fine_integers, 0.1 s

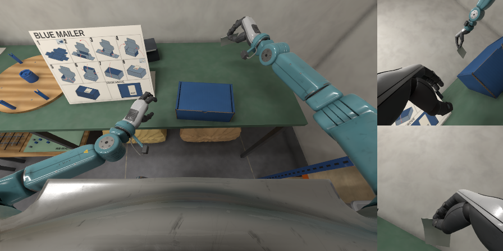R 739 -180 1017, 61 48 -63, 71 1 70, 0, tips 15 39 123, 21 50 125, 4 54 125. L 443 148 902, 65 -23 -72, -68 23 -69, 44, tips 15 -18 125, 21 -76 125, 4 -76 125. Base. Head 0 63. Camera 123 0 1367, 45 0 -89, 0 -100 0
73862,-17962,101744,16616,20875,12453,0,1531,3883,12340,2065,4977,12475,434,5400,12476,44317,14799,90155,-14928,20935,-8449,4358,1548,-1751,12472,2126,-7596,12524,408,-7623,12508,0,0,0,5,11002

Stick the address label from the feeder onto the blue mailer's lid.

73878,-17980,101758,16618,20869,12451,0,1545,4344,12243,2024,4511,12289,439,5266,12389,44316,14771,90181,-14914,20912,-8465,4394,1552,-1741,12473,2129,-7568,12524,403,-7667,12498,13,2,2,0,10986
